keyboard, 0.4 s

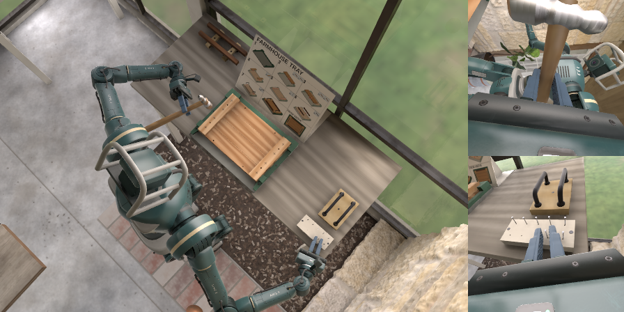R 239 1707 124, 39 38 84, 91 0 -42, 13. L -291 1533 636, 28 -8 -96, -30 -95 0, 23. Base. Camera 1744, -6 96 28, 100 6 0

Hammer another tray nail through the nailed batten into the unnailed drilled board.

R> f2 w1 x13 L> x22
